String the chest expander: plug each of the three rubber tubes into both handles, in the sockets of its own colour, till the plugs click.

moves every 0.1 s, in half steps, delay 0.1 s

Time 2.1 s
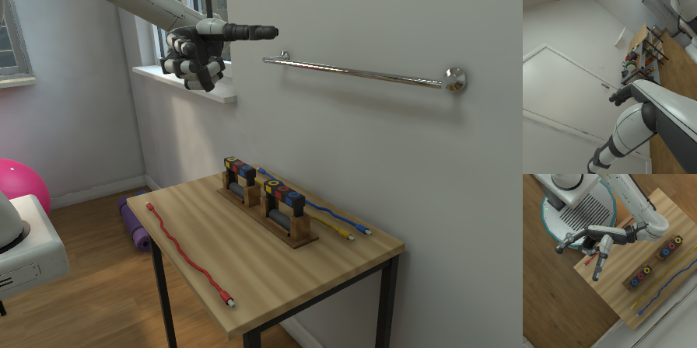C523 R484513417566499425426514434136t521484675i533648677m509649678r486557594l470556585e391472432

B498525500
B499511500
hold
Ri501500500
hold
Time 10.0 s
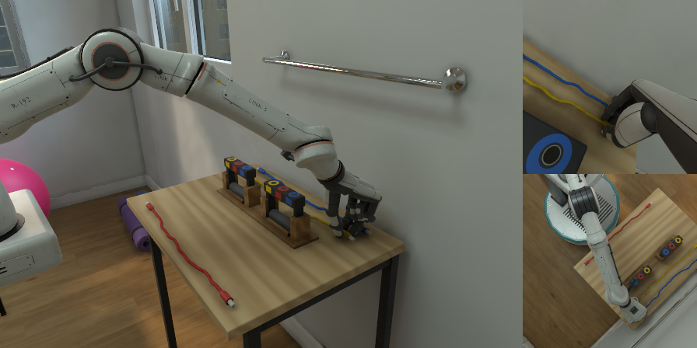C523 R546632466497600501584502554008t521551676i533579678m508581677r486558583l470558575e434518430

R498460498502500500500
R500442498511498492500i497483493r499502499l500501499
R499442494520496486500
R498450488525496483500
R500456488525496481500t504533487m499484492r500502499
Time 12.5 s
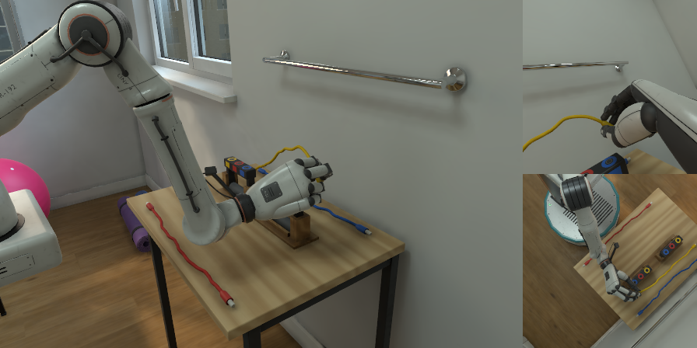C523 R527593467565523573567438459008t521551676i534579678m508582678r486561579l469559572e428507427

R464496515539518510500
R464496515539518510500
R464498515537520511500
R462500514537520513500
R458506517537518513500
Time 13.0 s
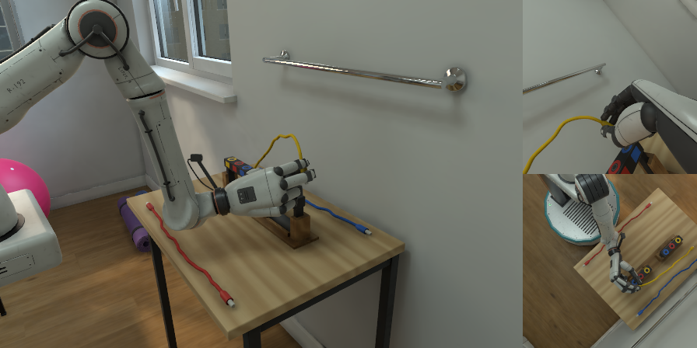C523 R518591470576506565562464430008t521551676i534579678m508582678r486561579l469559572e424505442

R458510517535516511500
R460512516531516510500
R464510515526512509500
R470510514520508506500
R481506508511506504500
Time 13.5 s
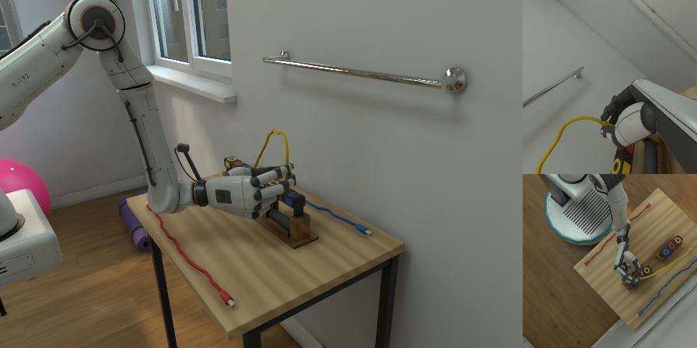C523 R508593474585497553553493415008t521551676i534579678m508582678r486561579l469559572e417503456

hold
hold
hold
hold
R490502512502498502500
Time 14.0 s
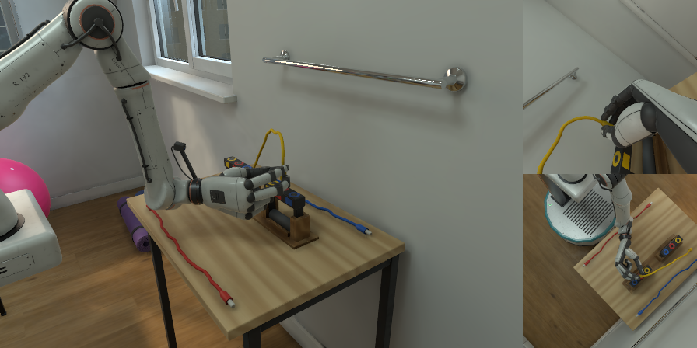C523 R506594475586496551551497414008t521551676i534579678m508582678r486561579l469559572e415503458

R481504528
R475504540502500502500
R474504542502500502500
R479506537502500502500
R485506528
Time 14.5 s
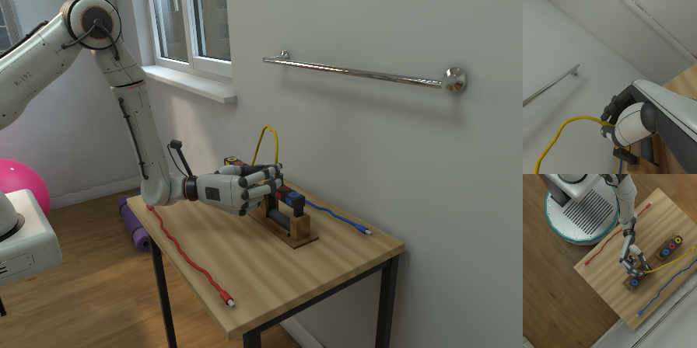C523 R502596482586496551551500414008t521551676i534579678m508582678r486561579l469559572e411503464

R491502516
hold
R500498498
hold
hold
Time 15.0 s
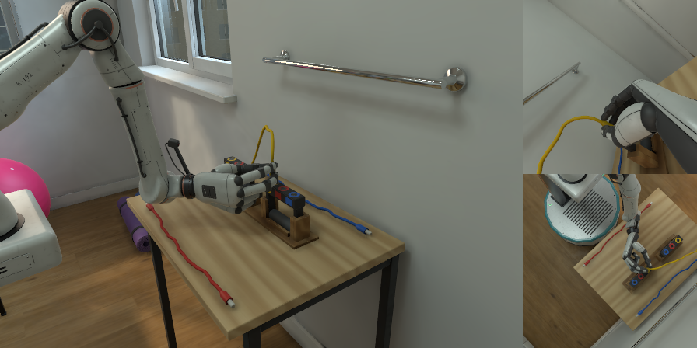C523 R500597486586496551551500414008t521551676i534579678m508582678r486561579l469559572e410504467

hold
R499500496
hold
hold
hold
hold
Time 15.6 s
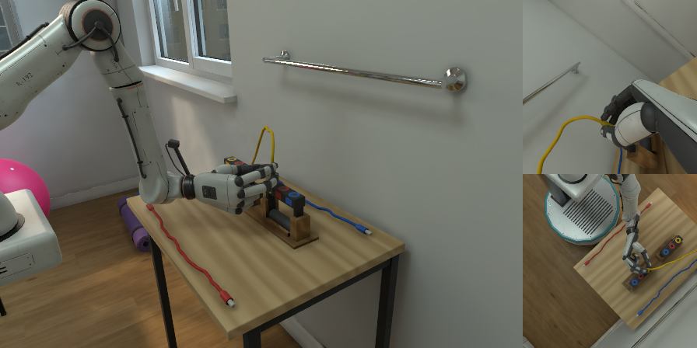C523 R500597486586496551551500414008t521551676i534579678m508582678r486561579l469559572e410504467

R502498500
R502500500
R500504500
R498506498
R498506498
R500506498
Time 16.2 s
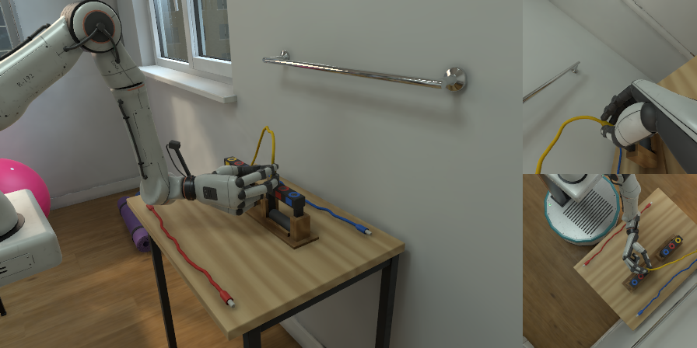C523 R500598486586496551551500414008t521551676i534579678m508582678r486561579l469559572e410505467

R500506498
R500506498
hold
hold
R498498498
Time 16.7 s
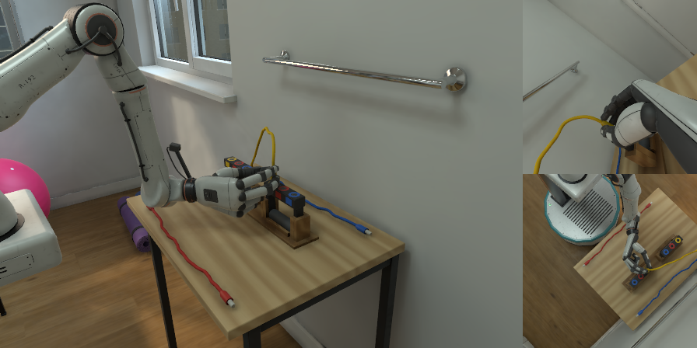C523 R501599486586496551551500414008t521551676i535579678m508582678r486561579l469559572e411507468

hold
hold
hold
hold
hold
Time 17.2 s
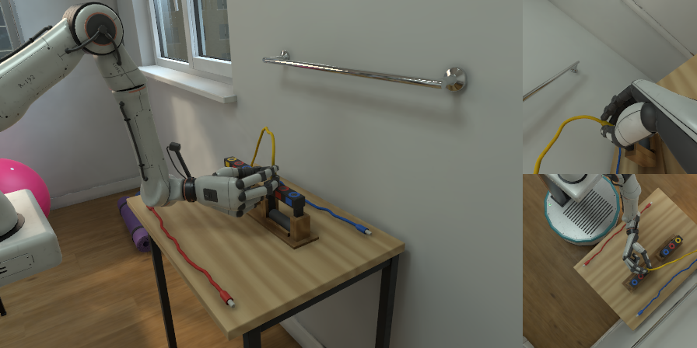C523 R500599486586496551551500414008t521551676i535579678m508582678r486561579l469559572e411506468

R497504496t505537484i495482492m500482491
R497508496t505540483i495480492m500480491
R500512498500500500500t505540482m499480490
R500516498t505541482i495479491
R497520496498500498500i494478491m497479490
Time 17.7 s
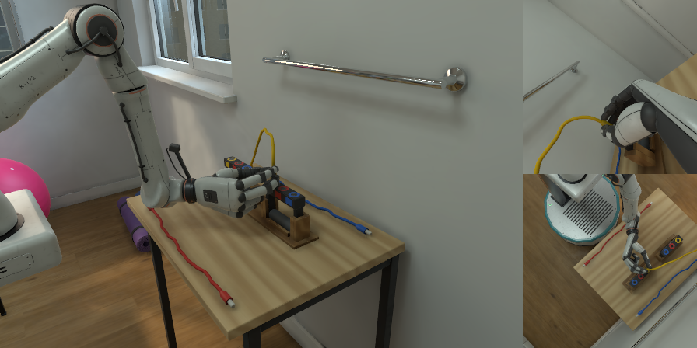C523 R500600486586496551551500414008t522552676i535579678m511582678r486561579l469559572e411508468

R498518498497500496500
R498522498497500496500
R498524498498500498500
R498524498497500505500
R497524496498500511500t503540482i495475490m498477489
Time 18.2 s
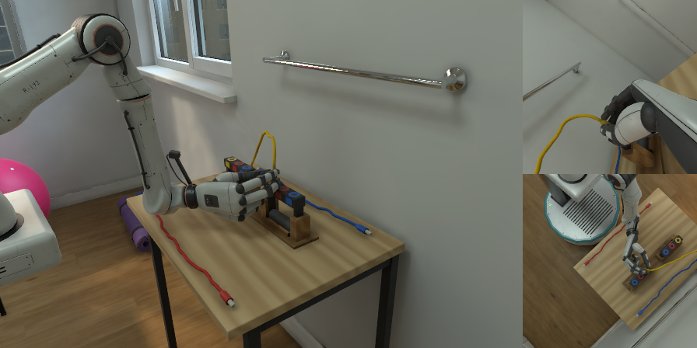C523 R500602487586493551551496414007t524553676i534581679m510582679r486561579l469559572e414512469

R499522496504500509500
R499522494507500507500
hold
hold
R499518494501502504500
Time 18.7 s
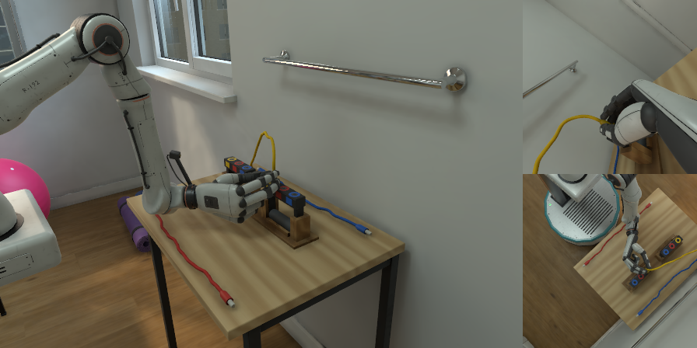C523 R500603487586494551552500414007t525553676i536581679m513583679r486561579l469559572e413512469

hold
hold
R499506496499500506500
R499498496497500507500t500528488i495484493m495484491r500499502l501499502
R499498496t498505497i499501497m497498496r500498504l501498503
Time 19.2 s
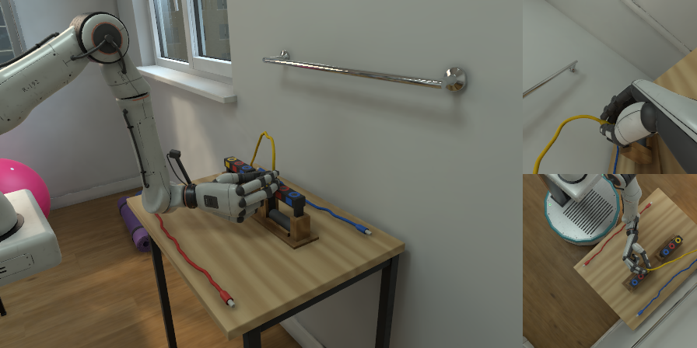C523 R500603486586495551551500414007t524553676i536580679m513582679r486561580l469559572e413511469

R497498495t498488500i499512500m497510499r500497512l501497510
R481494486t498486500i500515500m498512499r500498507l501498506
R462490475498500500500t499485501i498513500m499512500
R454486477489502504500t500494501i499504500m499509501r500500503l500500502
R457484488479502506500m500502500
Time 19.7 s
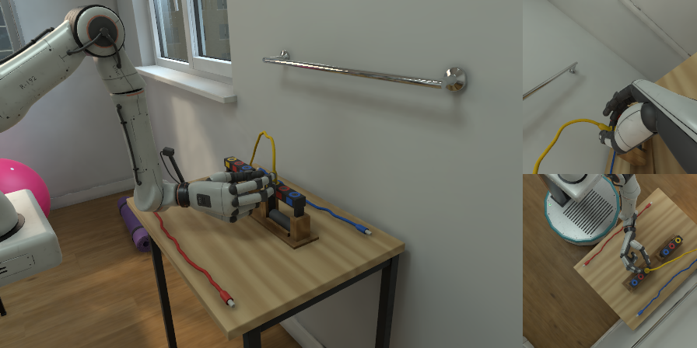C523 R495601483586498551551499414036t521538676i534595678m509596677r486558589l470556580e411508468

R464482522463500510500t500501500m500498500l500500503
R473480557451498512500t500501500i500499500r500499502
R476474582447496511500t500501500m500498500l501499502
R476472593447494509500
R473472599447492511500
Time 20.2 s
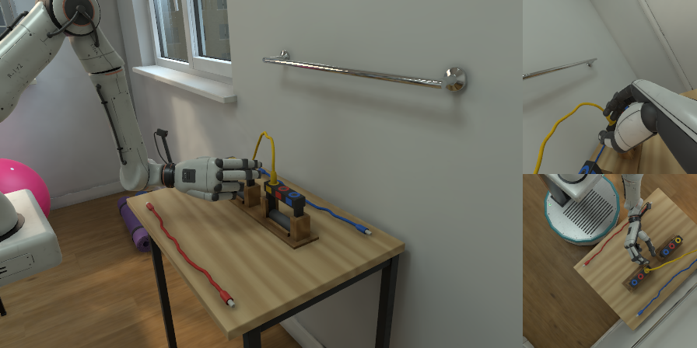C523 R487598495584527546553470421035t521539677i534594678m509595678r486557593l470555584e399497470

R474472601447492511500
R477474607445492511500
R479478608445490511500
R485486605447490513500
R489492604447490513500
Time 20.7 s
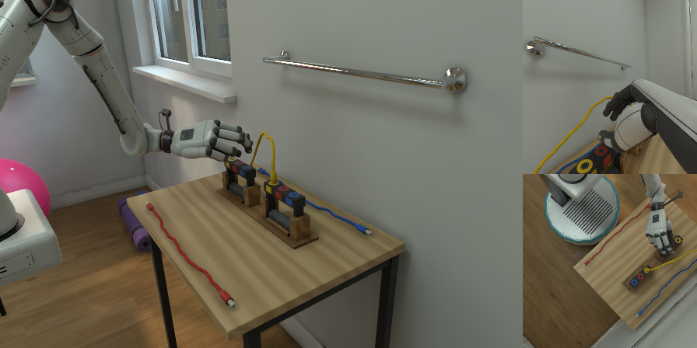C523 R480593523578555530562442447034t521539677i534594678m509595678r486557594l470555585e385490473

R491500608446490513500
R493506604447488513500
R494516599448488515500
R495526593448488515500
R491536588450486514500
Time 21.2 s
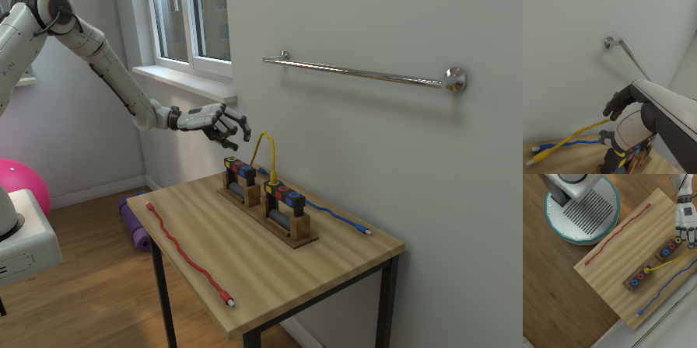C523 R478596550567574502573434484034t521539677i534594678m509595678r486557594l470555585e381496482

R492542581450486514500
R491548577450484514500
R492554573450484514500
R493554567450484514500
R496552558452486514500
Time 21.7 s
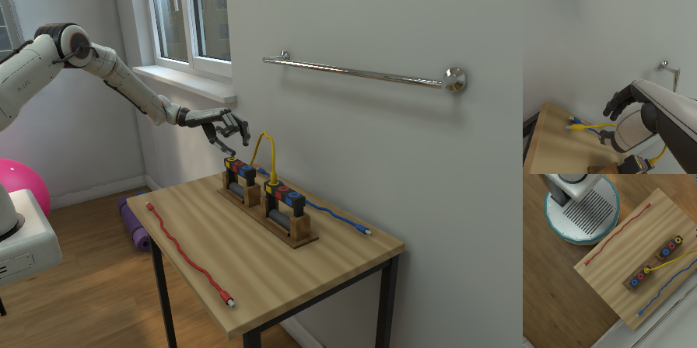C523 R476608569558577474581445520034t521539677i534594678m509595678r486557594l470555585e381516495

R500542539456488513500
R504534520462488512500
R513528502475492509500
R520524490491496504500
R518516486498500500500
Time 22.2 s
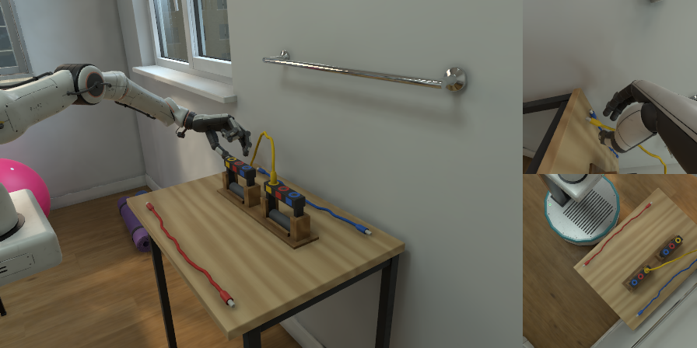C523 R475619578552569450584469545034t521539677i534594678m509595678r486557594l470555585e382540502

hold
hold
hold
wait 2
R501498496
hold
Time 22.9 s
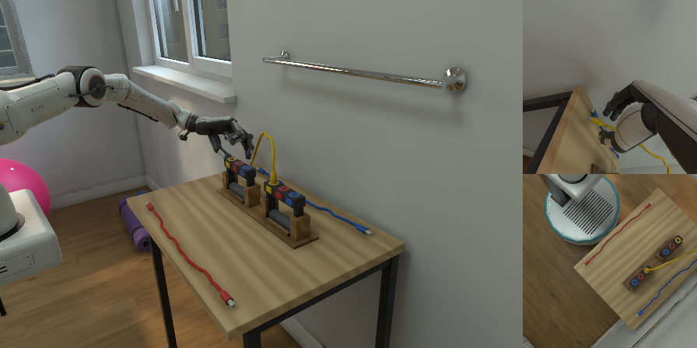C523 R477620577552569450584469545034t521539677i534594678m509595678r486557594l470555585e383541501

hold
hold
R510508500493496495500t500505500i500494500m500495500
R521520502485494489500
R527532494485496487500t500505500i500494500m500495500
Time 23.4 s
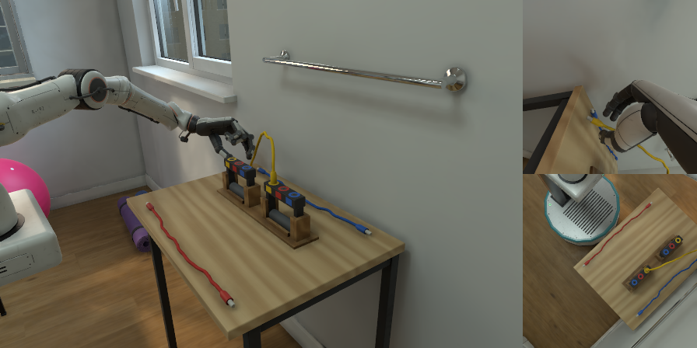C523 R479621577554566448583469547029t521541677i534591678m509592678r486557594l470555585e384543502

R528530488487496488500t500504500i500494500m500495500
R523520485493496493500t500504500i500494500m500495500
R514512489t500504500i500493500m500495500
Rt500505500i500493500m500495500
R501500496t499500500i500498499m500495500
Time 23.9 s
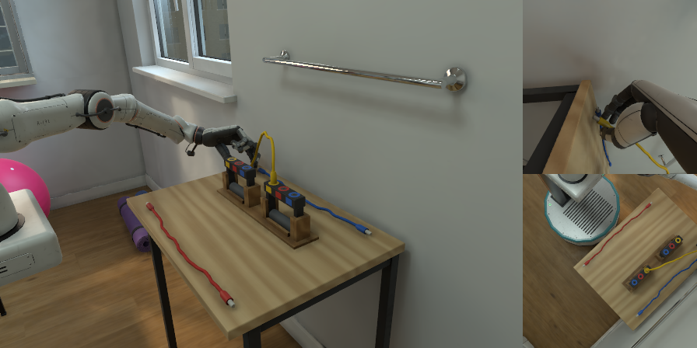C523 R485627575560558444579468552015t522547677i534582679m509584678r486557594l470555585e385556501

Rm500495500
Rt500500499m500495500
Rm500495500
Rt501507499i499498500m500498499
Rt502520495i498492498m499493496r500501497l500501497
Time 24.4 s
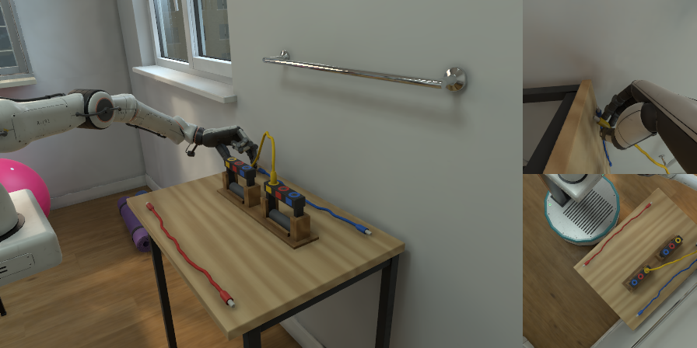C523 R485627575560558444579468552012t521546677i534581678m509577678r486557594l470555585e386556501

Rt503532489i497486495m499488493r500500496l501500496
Rt504535486i497483493m499484491r500500496l501501496
Rm499484492r500500496l501501496
Rr500500496l501501496
Rr499500496
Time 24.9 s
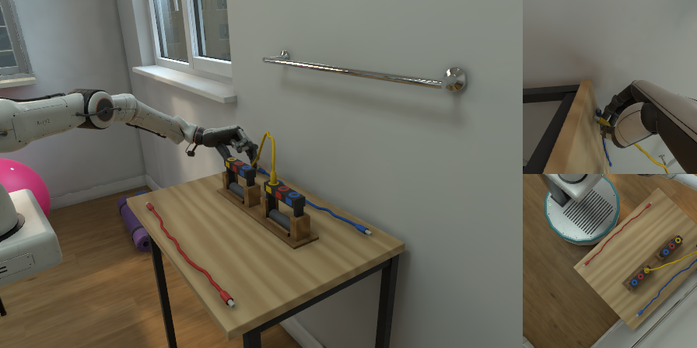C523 R485627575560558444579468552008t521550676i534581678m510578678r486557588l470557579e386556501

Ri496483494r499501496l500501497
Rt504534487r500501496l500501497
R500494498
R496476501500498498500i496482493m498483492r500501497l500501497
R492458502499496496500
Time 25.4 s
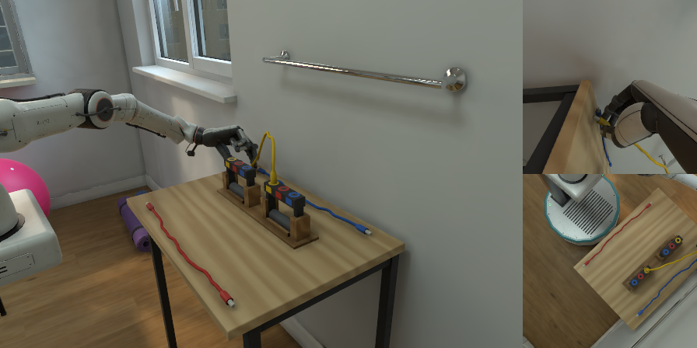C523 R485627575560558444579468552008t521550676i534581679m510578678r486558582l470558575e386555501

R485452497498490488500
R481458488494484483500r499502499l500501499
R480462480492480479500
R478462472489478478500
R477466466489476476500t504534487i496481493m498483491r500502499
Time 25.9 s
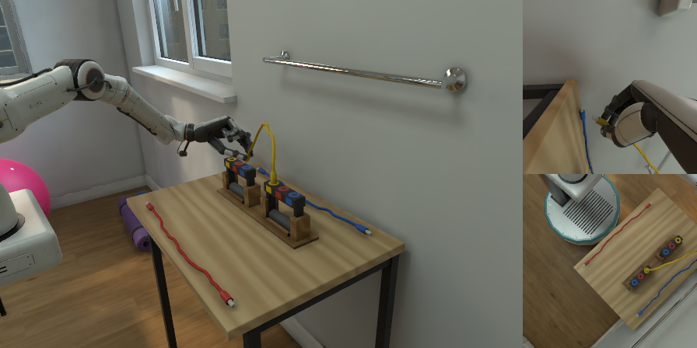C523 R481615573575546452566460564007t521551676i534581679m510578679r486560580l469560572e383537501

R479466457487472476500
R482464451485470477500
R482462444485468477500
R484462442485464477500
R488462439483462479500
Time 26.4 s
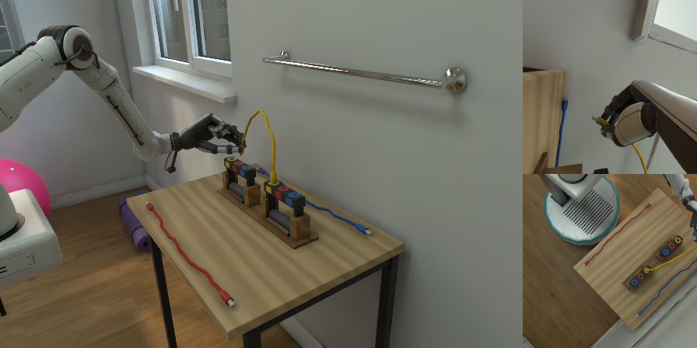C523 R476604563594522474533458584007t521551676i534581679m509578679r486561579l469560572e382517495

R491462436483462479500
R493462436484462481500
R495468438482460481500
R495472438482458481500
R497478437484458483500
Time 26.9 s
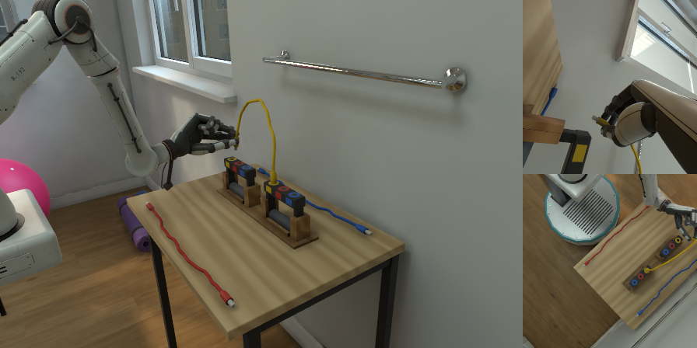C523 R472594549599503511491470595007t521552676i534581679m509578679r486561579l469560572e391502481

R497482437485458485500
R495490438485458485500
R497498444485458485500
R501504453487462488500
R506510470490470490500
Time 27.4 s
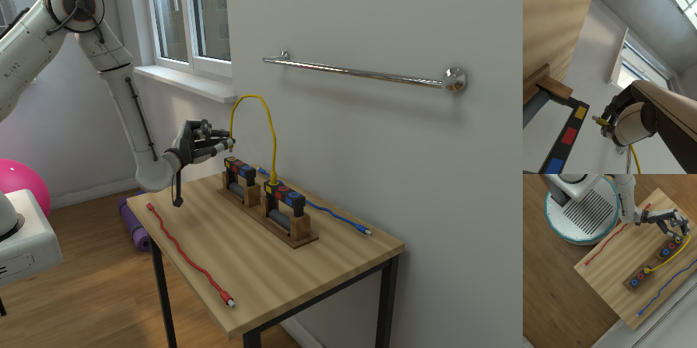C523 R469592536587495549451488586007t521552676i534581679m509578679r486561579l469560572e406495461

R512514489494482493500
R515512501497492496500
hold
hold
hold
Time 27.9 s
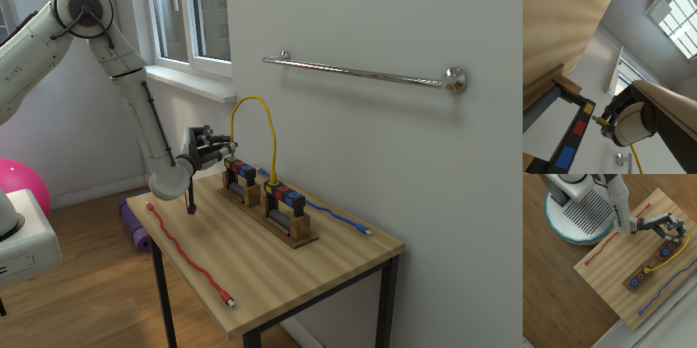C523 R470594535580493559440493580007t521552676i534581679m509578679r486561579l469560572e413497454

hold
hold
R500502498
R497506496
R495508497
R495508497
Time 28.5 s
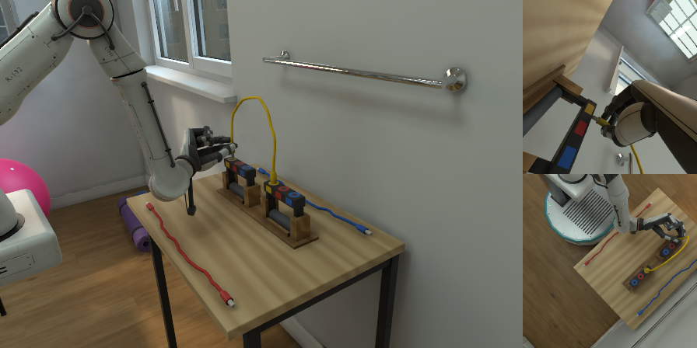C523 R470595535580493559441493580007t521552676i534581679m509578679r486561579l469560572e413498454

R496506499
R498504498
R500504498
R500506498
R500508498
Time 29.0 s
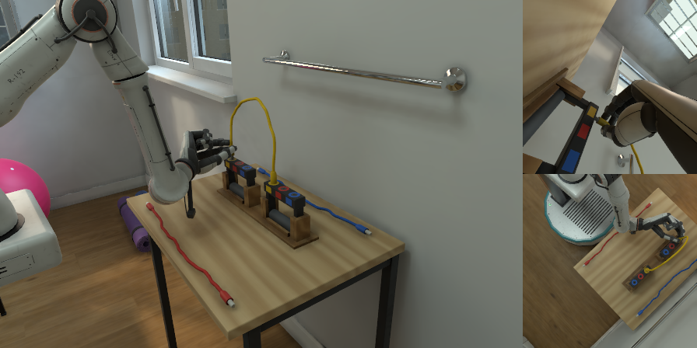C523 R470597535580493559441493580007t521552676i534581679m509578679r486561579l469560572e414499455

R500508498
hold
hold
R500498498
hold
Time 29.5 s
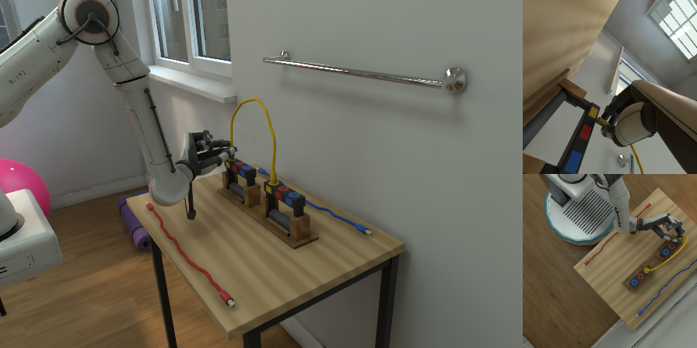C523 R470598535580493559440493580007t520552676i533581679m509578679r486561579l469560572e415501456

hold
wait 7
R499502496t505538484i496478491m498480490
R499506496t506541482i496477491m498478489
R499512496i496476490
R499516496500500502500t506541481m499478488
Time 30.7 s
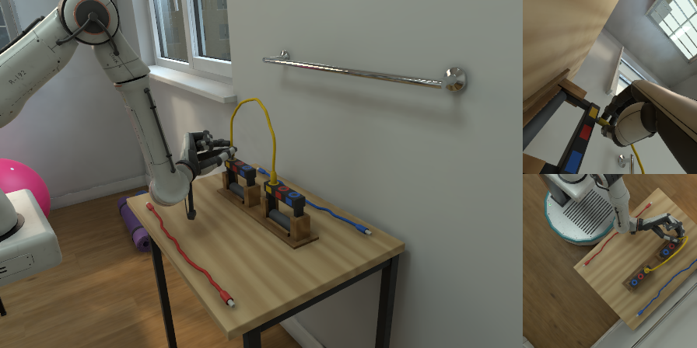C523 R470598535580493559440493580006t520552676i534581679m508578679r486561579l469560572e415500456

R501516496502500502500t506542481
R501520494504500501500
R501524494
R501526494500502502500
R501522496499502506500
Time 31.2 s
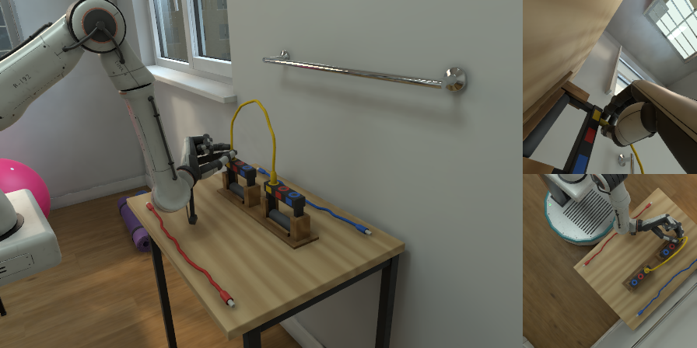C523 R470601535580490559440491579006t521552677i536580679m511578679r486561579l469560572e417505457

R503522495496502511500
R503524493498502511500
R503526493504502507500
hold
hold
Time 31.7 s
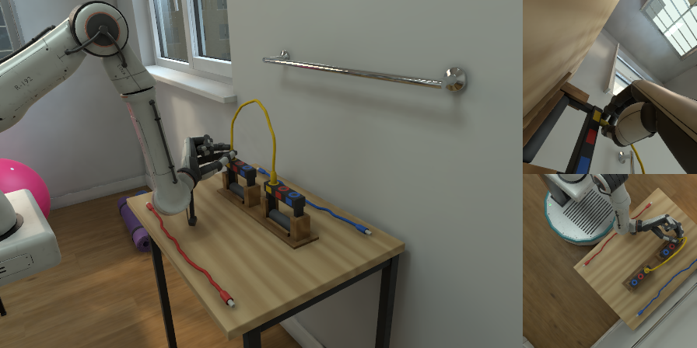C523 R470601535580490559440486579006t520552676i536580679m510578679r486561579l469560572e418506457

hold
R501510496490502502500t506535486i494482493m497482490r500499501l501500501
R500498498484502499500t503505497i498505499m500507498r500499502l500500504
R500496498487502498500t501473501i500529501m500530500r500499507l500499507
R495496497494500499500t501460501i501540500m500536500r500498508l501497507
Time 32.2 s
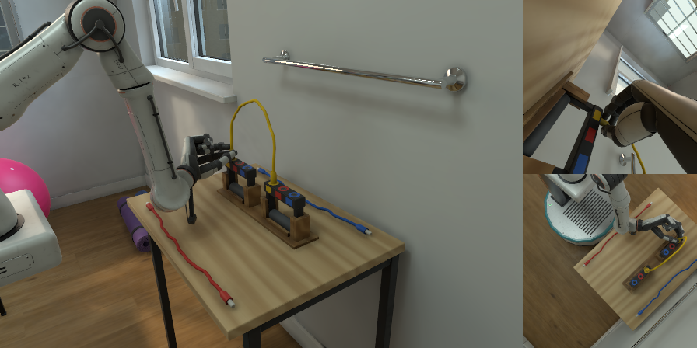C523 R470601534581493559441492580010t520552676i534584679m510583678r486560581l469559575e417504457

R481490486t500459500i499531499m499527500l501498505
R466484472498500502500t500480499i498516498m499518499r500499503l500499503
R461484459498506511500t500494499r500500503l500500502
R471488449494512522500i500502500l500500502
R506492427492518532500t500501500r500500503l501500502
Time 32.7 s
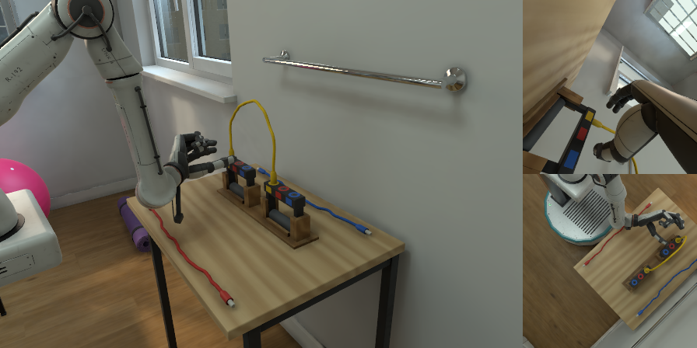C523 R463599528582499557443491582091t521510676i533622678m509622678r486558590l469557582e413498454

R540494408494524540500
R563496397496528540500r500499502l501499501
R566498395496530540500
R566498393495530538500r500499501l500499501
R561496391497532535500
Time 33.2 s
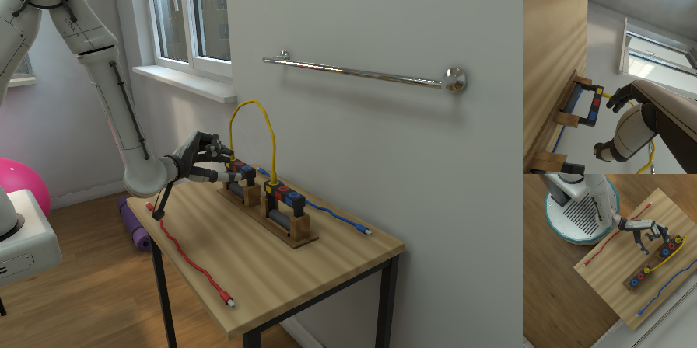C523 R476600502587532537469479593090t521511676i534622678m509622678r486558593l470556584e406484439

R557492390497538535500
R553490391499544535500
R551486400501548533500l501500500
R550484414500550529500
R551482432501550526500
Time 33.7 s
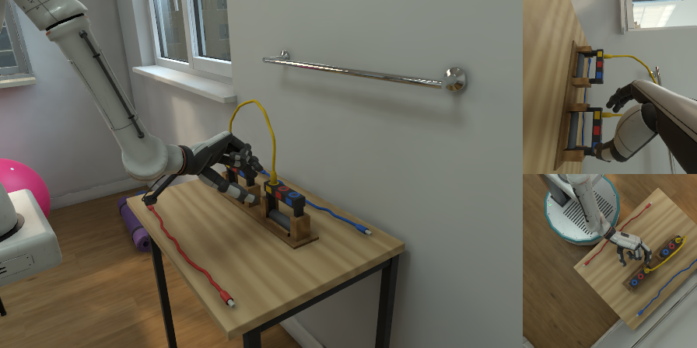C523 R490600472581559506511476596090t521511676i534622678m509622678r486557593l470556585e395474427

R557484448503552526500
R568486466503550526500
R584488483504548530500
R602492500507542533500
R611498514509538535500
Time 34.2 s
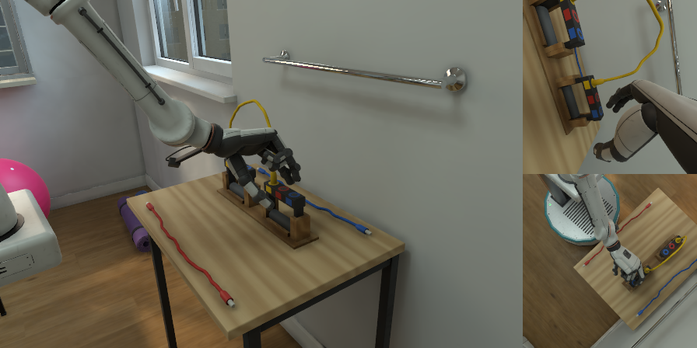C523 R508598459557579477558482580090t521511676i534622678m509622678r486557593l470556585e390472428

R610504520513532534500
R601510524515524532500
R595516517516520527500
R589524515520518527500
R581532516524516526500
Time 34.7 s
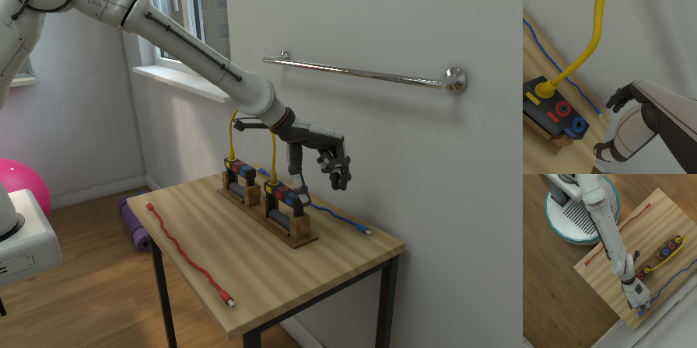C523 R534603463521595477580497560090t521511676i534622678m509622678r486557593l470556585e409485433

R575540515527514523500
R567550509531510522500
R548554506530506516500
R526552505520502508500
R507534507510500500500
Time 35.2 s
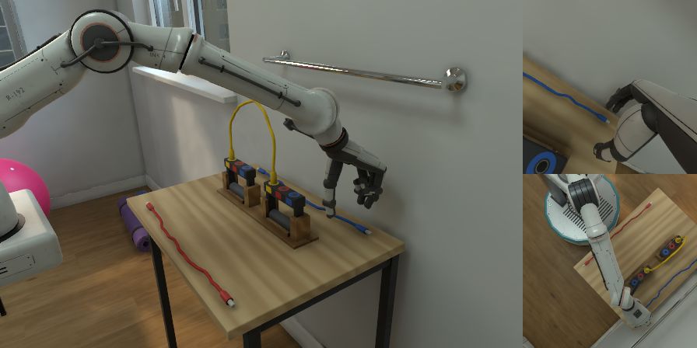C523 R550616466497600499586503552090t521511676i534622678m509622678r486557593l470556585e430510431

R501514504
hold
hold
hold
R498498502
hold
